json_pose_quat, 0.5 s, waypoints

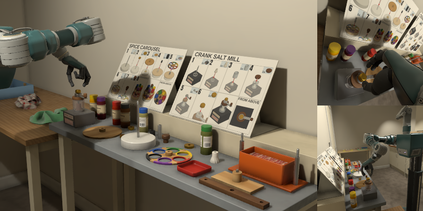R 515 115 193, 0 -1 -100, 77 -64 0, 37, tips 15 21 124, 24 73 125, 6 73 125, -10 40 66, -21 39 59. Camera -644 -1472 569, 71 66 -24, 68 -73 0
{"arm": {"position": [0.515, 0.115, 0.193], "rotation": [0.005, 0.906, 0.423, -0.004], "gripper": 0.037, "thumb": [0.015, 0.021, 0.124], "index": [0.024, 0.073, 0.125], "middle": [0.006, 0.073, 0.125], "ring": [-0.010, 0.040, 0.066], "little": [-0.021, 0.039, 0.059]}}

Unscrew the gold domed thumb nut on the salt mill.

{"arm": {"position": [0.515, 0.115, 0.167], "gripper": 0.024, "thumb": [0.015, 0.028, 0.124], "index": [0.024, 0.066, 0.125], "middle": [0.006, 0.067, 0.125], "little": [-0.021, 0.039, 0.060]}}
